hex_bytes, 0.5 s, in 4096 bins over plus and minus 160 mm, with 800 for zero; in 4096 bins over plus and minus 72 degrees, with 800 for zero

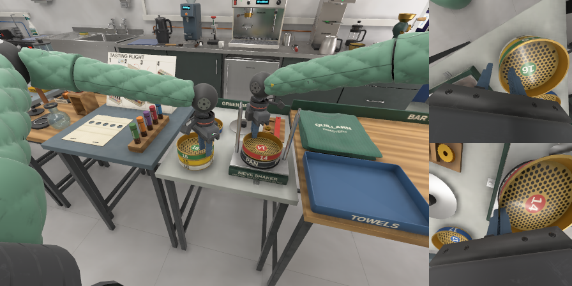R 163 451 635, -2 100 -2, 27 -2 -96, 2. L -35 453 540, -1 100 0, -59 -1 81, 34. Camera 553, 0 61 79, 100 0 0

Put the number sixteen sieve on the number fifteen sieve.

80180C83B7F78017FEFF88007F78E380A8027FBB10
